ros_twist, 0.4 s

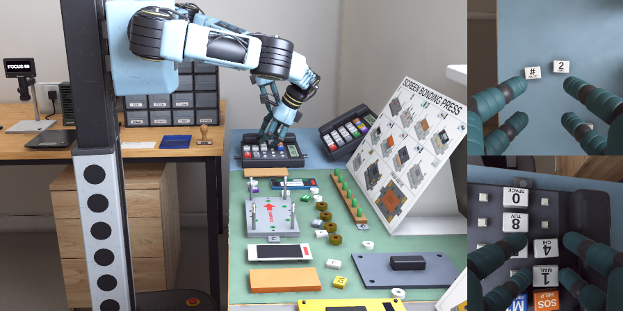R 393 71 58, -45 26 -86, 12 97 23, 30, tips 19 -23 131, 19 23 131, -19 20 130, -19 -19 129. L 459 299 111, 30 -4 -95, -13 -99 0, 30, tips 19 23 131, 19 -23 131, -19 -24 131, -19 23 131. Base. Camera 110 -1344 501, 12 94 -33, 99 -13 -2

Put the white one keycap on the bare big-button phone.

right_twist: {linear: {x: -0.001, y: -0.007, z: 0.036}, angular: {x: -0.03, y: -0.01, z: -0.04}}
right_gripper: {position: 0.031}
right_thumb: {thumb_x: 0.000, thumb_y: 0.000, thumb_z: 0.000}
right_index: {index_x: 0.000, index_y: 0.000, index_z: 0.000}
right_middle: {middle_x: 0.000, middle_y: 0.004, middle_z: 0.001}
right_ring: {ring_x: 0.000, ring_y: -0.010, ring_z: 0.004}
left_twist: {linear: {x: 0.000, y: 0.000, z: 0.000}, angular: {x: 0.00, y: 0.00, z: 0.00}}
left_gripper: {position: 0.031}
left_thumb: {thumb_x: 0.000, thumb_y: 0.000, thumb_z: 0.000}
left_index: {index_x: 0.000, index_y: 0.000, index_z: 0.000}
left_middle: {middle_x: 0.000, middle_y: 0.000, middle_z: 0.000}
left_ring: {ring_x: 0.000, ring_y: 0.000, ring_z: 0.000}
cmd_vel: {linear: {x: 0.000, y: 0.000}, angular: {z: 0.000}}
